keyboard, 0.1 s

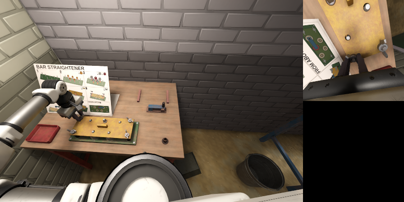R -403 547 348, 0 100 -1, -23 -1 -97, 22. Base. Camera 624, 0 76 65, 100 0 0

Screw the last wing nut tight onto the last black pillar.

> z18
